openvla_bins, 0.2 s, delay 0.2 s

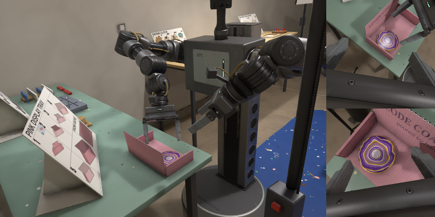R -1 112 879, 10 97 -24, -99 10 -1, 104. L 104 32 718, -63 56 53, 35 -41 84, 110. Base. Camera 533, -9 -91 -40

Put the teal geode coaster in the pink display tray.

103 116 155 128 133 130 241 128 128 128 128 128 128 255 128 128 128
